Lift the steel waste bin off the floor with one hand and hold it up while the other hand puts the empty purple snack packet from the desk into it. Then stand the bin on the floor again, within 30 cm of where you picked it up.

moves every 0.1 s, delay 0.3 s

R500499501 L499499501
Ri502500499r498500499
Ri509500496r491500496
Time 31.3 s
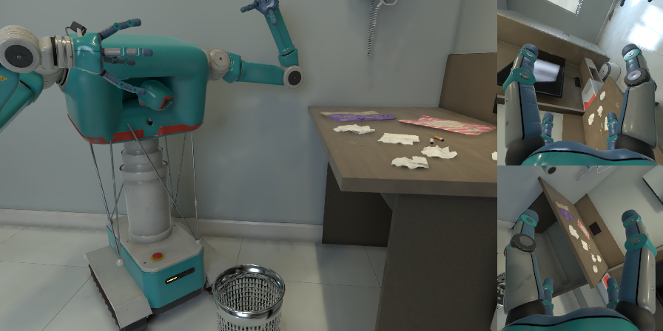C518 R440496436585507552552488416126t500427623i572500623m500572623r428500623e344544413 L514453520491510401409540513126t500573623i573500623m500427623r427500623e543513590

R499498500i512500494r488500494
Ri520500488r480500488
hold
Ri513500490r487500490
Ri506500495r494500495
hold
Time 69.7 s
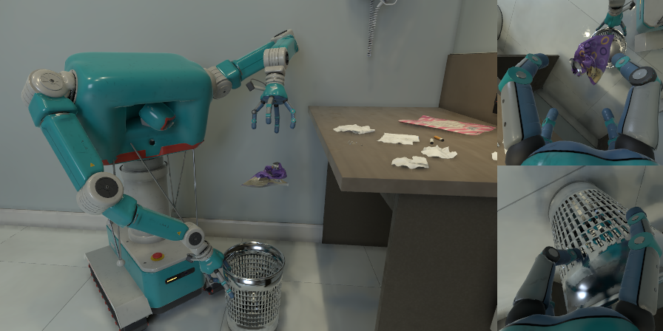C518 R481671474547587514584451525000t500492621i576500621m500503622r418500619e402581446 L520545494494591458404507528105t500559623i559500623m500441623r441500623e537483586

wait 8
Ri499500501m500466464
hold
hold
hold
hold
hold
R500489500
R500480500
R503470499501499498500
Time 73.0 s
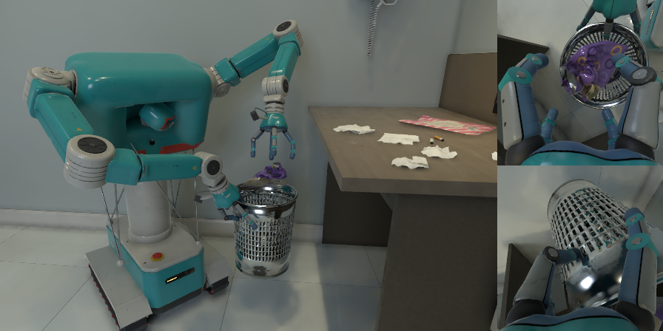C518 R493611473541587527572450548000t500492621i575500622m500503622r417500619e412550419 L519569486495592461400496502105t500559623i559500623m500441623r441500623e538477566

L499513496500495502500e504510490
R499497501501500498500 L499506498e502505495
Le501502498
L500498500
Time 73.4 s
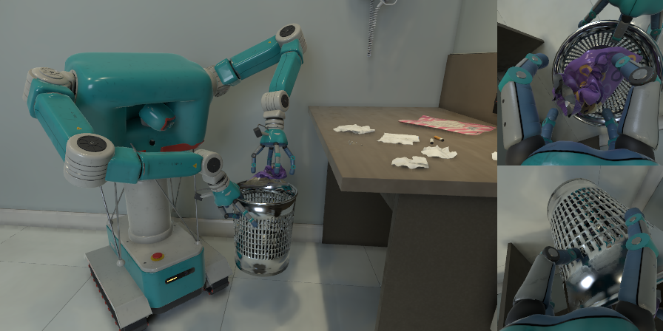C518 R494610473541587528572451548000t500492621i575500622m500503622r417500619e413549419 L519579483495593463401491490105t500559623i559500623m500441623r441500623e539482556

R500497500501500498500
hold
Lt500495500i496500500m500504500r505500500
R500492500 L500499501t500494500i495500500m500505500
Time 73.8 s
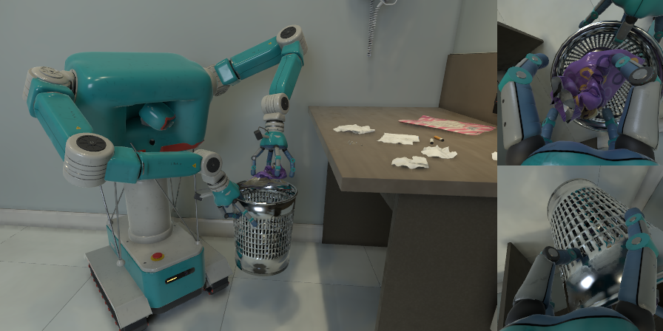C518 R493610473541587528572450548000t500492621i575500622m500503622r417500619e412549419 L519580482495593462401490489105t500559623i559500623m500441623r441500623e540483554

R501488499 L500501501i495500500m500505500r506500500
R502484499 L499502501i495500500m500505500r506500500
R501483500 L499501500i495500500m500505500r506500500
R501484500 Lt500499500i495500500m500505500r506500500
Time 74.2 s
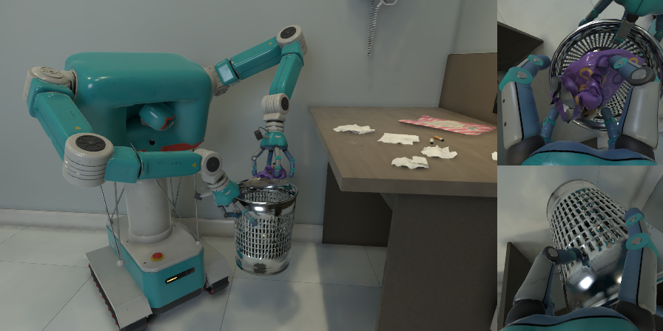C518 R494609473542586528572450548000t500492621i575500622m500503622r417500619e412549418 L519581482495593462401490489097t500555623i556500623m500444623r445500623e540483555

R501487500 Lt500498500i495500500m500505500r506500500
R500491500t500522484m500466463 Lt500497500i495500500m500505500r506500500
Lt500496500i495500500m500505500r505500500
Lt500496500i495500500m500505500r505500500
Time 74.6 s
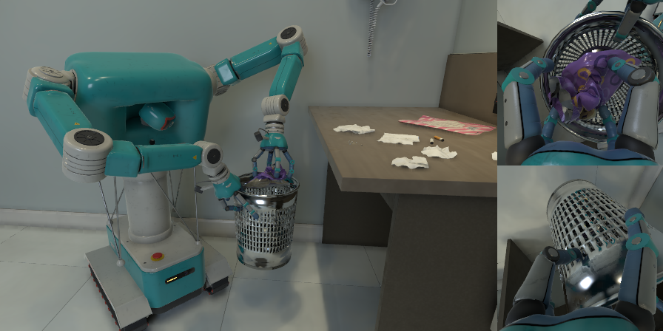C518 R494603472542586528572450548000t500492621i575500622m500503622r417500619e413546417 L519581482495593462401490489091t500553623i551500623m500449623r451500623e540483554

R500497500 Lt500496500i495500500m500505500r505500500
Lt500496500i495500500m500505500r505500500
Lt500496500i495500500m500505500r505500500
Lt500496500i495500500m500505500r505500500
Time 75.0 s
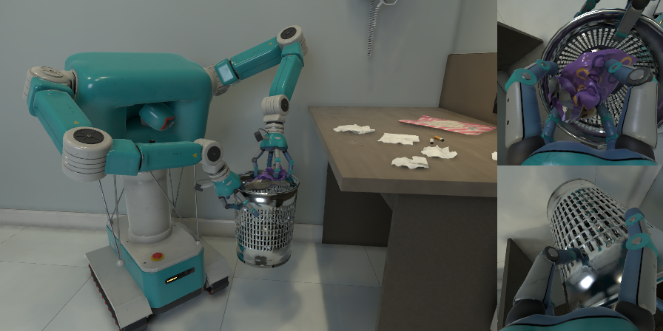C518 R494602472542586528572450548000t500492621i575500622m500503622r417500619e413545417 L519582482495593462401490489081t500549623i545500623m500454623r456500623e540483554

Lt500495500i495500500m500505500r505500500
Lt500495500i495500500m500505500r505500500
Lt500495500i495500500m500505500r505500500
Lt500495500i495500500m500505500r505500500
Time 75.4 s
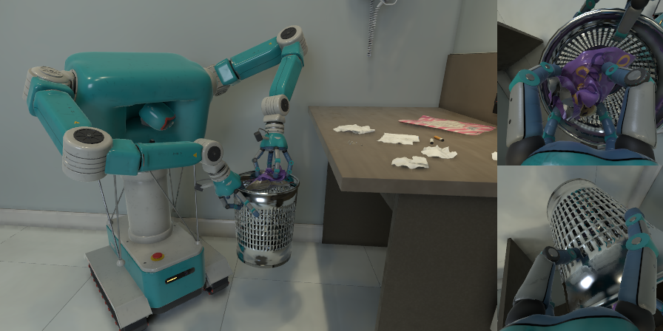C518 R495602472542586528572450548000t500492621i575500622m500503622r417500619e413545417 L519582482495593462401490489072t500545623i540500623m500460623r462500623e540483554

Lt500495500i495500500m500505500r505500500
Lt500495500i495500500m500505500r505500500
Lt500494500i495500500m500505500r505500500
Lt500494500i495500500m500505500r505500500
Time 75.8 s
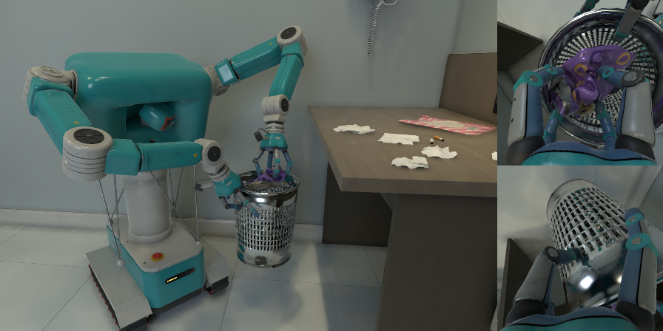C518 R495602472542586528572450548000t500492621i575500622m500503622r417500619e413545417 L519582482495593462401490489061t500539623i535500623m500464623r466500623e540483554

Lt500494500i495500500m500505500r505500500
Lt500494500i495500500m500505500r506500500
Lt500494500i494500500m500506500r506500500
Lt500494499m500506499r507500499
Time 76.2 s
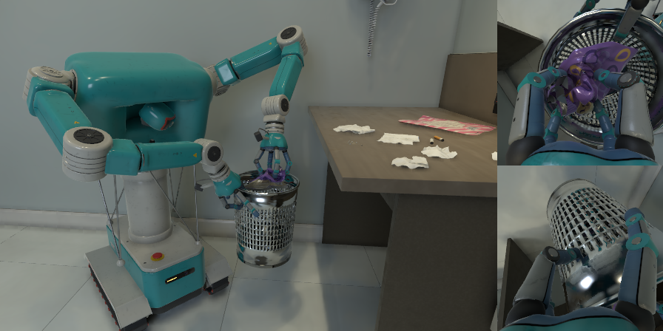C518 R495602472542586528572450548000t500492621i575500622m500503622r417500619e413545417 L519582482495593462401490489051t500533624i531500623m500468623r470500623e540483554

Lt500493499i494500499m500507499r507500499
Lt500493499i493500499m500507499r507500499
Lr507500499
Lt500495500i494500500m500506500
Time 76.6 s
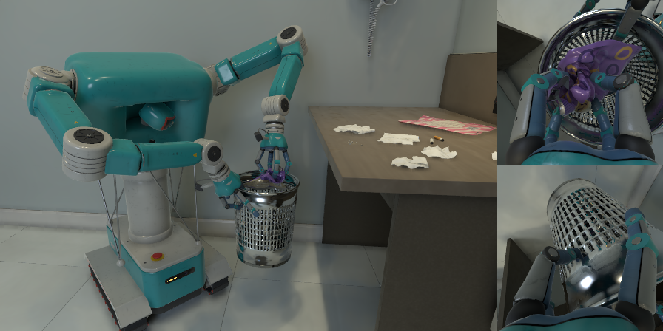C518 R495602472542586528572450548000t500492621i575500622m500503622r417500619e413545417 L519582482495593462401490489042t500527624i527500624m500472624r473500624e540483554

Lt500494499i494500499m500506499r507500499
L500499501501499500500i493500499m500507499r507500499
R499490504501502499500 L499501504501495501500t500493499i493500499m500508499r507500499
R498481507501504499500 L498503506502491502500i493500499r508500499
R498473511501505498500 L498505509503486503500t500494500i493500499m500507499r508500499
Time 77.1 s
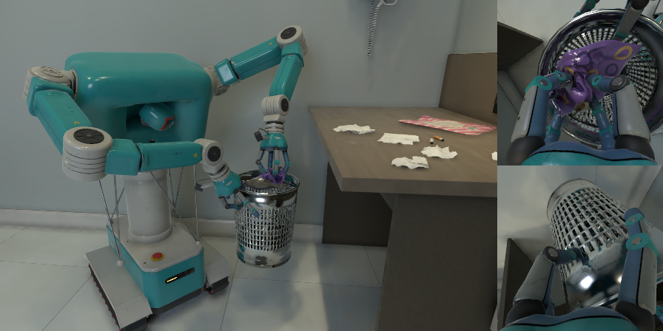C518 R495602472542586528572450548000t500492621i575500622m500503622r417500619e413545417 L519582482495593462401490489033t500522624i523500624m500476624r477500624e540483554

R498469512501506498500e507486499 L498507511504483504500t500494499i492500499m500508499r507500499
R498467514501506499500e510484501 L497507512504482505500t500494499i497500499m500507499r507500499
R497467514501506499500t500524481m500467466 L497508513504482505500t500494500m500507500r506500500
R497467513501506498500 L497508513505482505500m500507499r506500500
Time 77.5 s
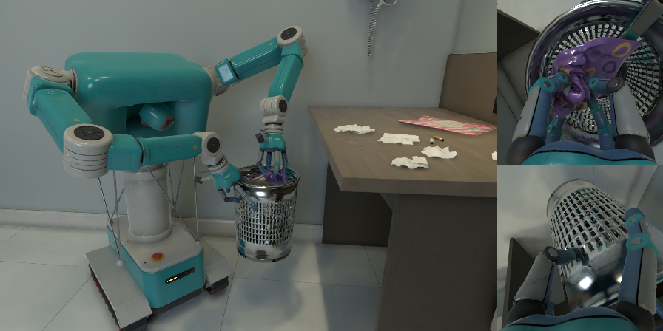C518 R494596475543586526574450545000t500492621i575500622m500503622r417500619e414543417 L519583484497593465404488476023t500517624i520500624m500480624r483500624e540484554

R498467513501507498500 L497508513505481505500t500495500m500507499r506500499
R498467514500507499500 L497508512504481505500t500494500m500508499r507500499
R498467514500506499500 L497507511504482505500t500493499m500508499r508500499
R497469513501506499500 L498506511504483505500t500498499m500509498r509500500
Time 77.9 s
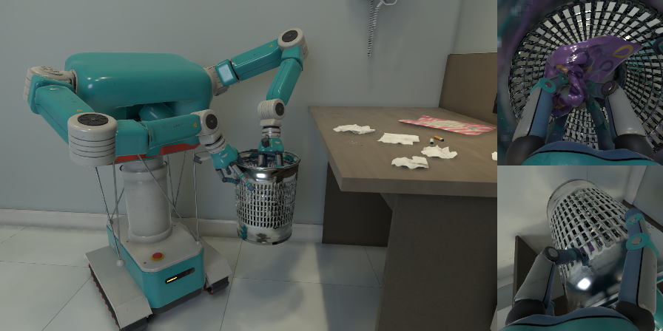C518 R493583481545586522578449537000t500492621i575500622m500503622r417500619e418536417 L518587489499595470414484451012t500511624i519500624m500486624r489500624e541486554

R497471512501506499500 L498506510503484504500t500495498i497500499m500506497r510500500
R498474510500505498500 L498505509503486503500t500485491i481500491m500521487r521500486
R499479508500503498500 L498503507502489503500t500474483i467500479m500534474r534500470
R499484506501503498500 L499502505502492502500t500467474i460500467m500541460r542500453
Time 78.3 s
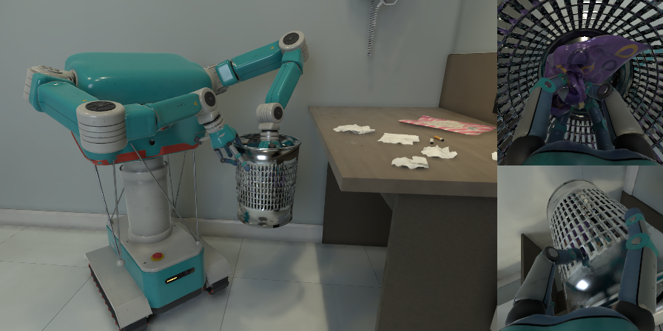C518 R492570486547586518581450529000t500492621i575500622m500503622r417500619e423530420 L517591494499597476432482429008t500509625i519500624m500488626r490500626e542488554

R499487505 L500501503501494501500i463500469m500539462r541500456
R499491503500501499500 L499500502t500469475i467500471
Lm500538463
hold
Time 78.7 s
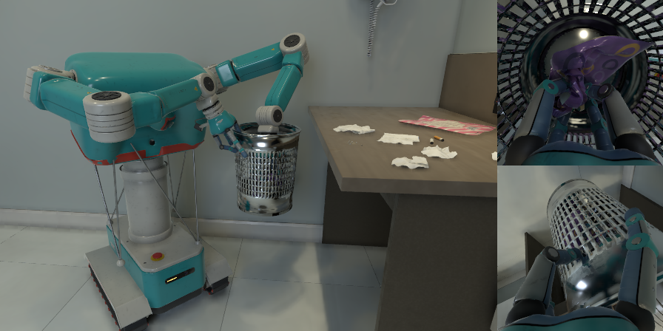C518 R492561490548586515583450524000t500492621i575500622m500503622r417500619e426525423 L517593497498598479447482418003t500508624i511500621m500492623r492500626e542489554

hold
L500498500500500500500t500473479i472500476m500535469r537500463
Lt500495494i494500495m500512490r515500486
Lt500524501i529500503m500477501r482500498
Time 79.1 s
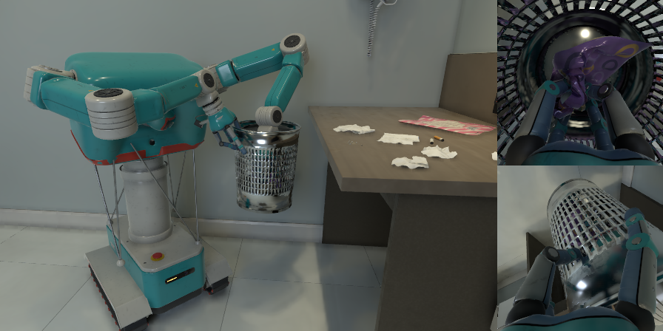C518 R492560490548587514583450524000t500492621i575500622m500503622r417500619e427524423 L516594497499598479449482416003t500508624i510500621m500492623r492500626e542490554

Lt500541501i544500503m500459502r460500499
Lt500544501i549500501m500449500r452500498
R499497500500500498500 Lt500530498i533500498r462500498
Lt500513498i519500497m500475496r481500498
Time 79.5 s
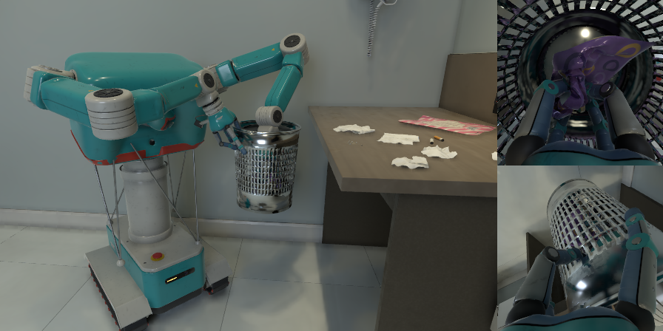C518 R492560490548587514583450524000t500492621i575500622m500503622r417500619e427524423 L517593497499598480449482416005t500510622i512500620m500491621r490500624e542490554

Li504500499m500493498r494500499
Li498500501m500501500
Li495500501m500505501
Li496500501
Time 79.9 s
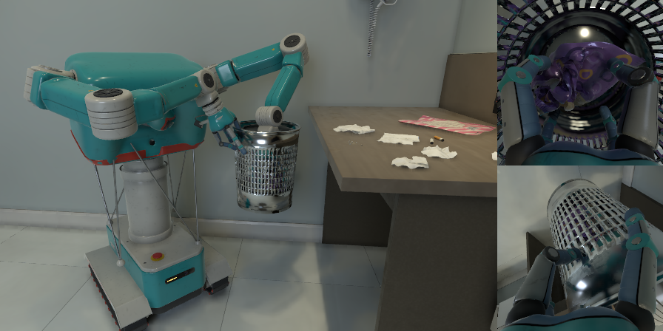C518 R492560490548587514583450524000t500492621i575500622m500503622r417500619e427524423 L517593497499598479449482416097t500554623i557500622m500444622r446500623e542490554

hold
hold
hold
hold
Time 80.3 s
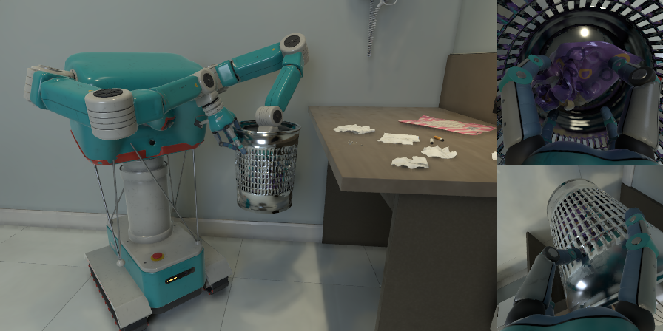C518 R492560490548587514583450524000t500492621i575500622m500503622r417500619e427524423 L517593497499598479449482416096t500554623i555500623m500445623r445500623e542490554

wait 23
Lt500508500i508500500m500492500r492500500
Lt500513500i513500500m500487500r487500500
Lt500512500
hold
